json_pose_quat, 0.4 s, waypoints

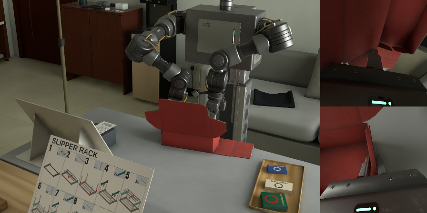R 467 -109 789, 47 -5 -88, 18 -97 16, 18. L 515 135 914, 0 -6 -100, -99 -15 0, 0. Base. Camera 2063 701 1684, -82 -43 -39, -47 88 1
{"right": {"position": [0.467, -0.109, 0.789], "rotation": [0.054, 0.964, 0.109, 0.237], "gripper": 0.018}, "left": {"position": [0.515, 0.135, 0.914], "rotation": [0.020, 0.759, -0.650, 0.020], "gripper": 0.000}, "base": [0.000, 0.000, 0.000]}

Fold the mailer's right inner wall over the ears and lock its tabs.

{"right": {"position": [0.472, -0.110, 0.773], "rotation": [0.041, 0.960, 0.095, 0.262], "gripper": 0.024}, "left": {"position": [0.445, 0.137, 0.910], "rotation": [0.019, 0.759, -0.650, 0.022]}, "base": [0.000, 0.000, 0.001]}
